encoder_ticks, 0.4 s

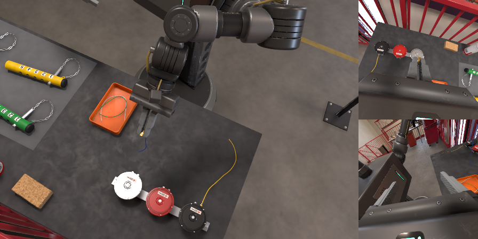R joints 84 37 -29 122 -64 42 -69, 353 -78 342, -31 88 -37, 95 26 -17, 110. L joints 142 34 -119 101 -73 1 -15, 626 313 295, 65 14 -75, 21 -98 0, 7. Torso joints 618. Base. Camera 841 525 1017, -38 -20 -90, -60 79 8
3001,2464,1718,3440,1318,2522,1267,110,3659,2434,689,3200,1220,2055,1876,7,618,0,0,2048

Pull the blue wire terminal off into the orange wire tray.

3000,2464,1717,3440,1318,2522,1266,110,3664,2264,683,3066,1236,2135,1913,0,618,0,0,2048
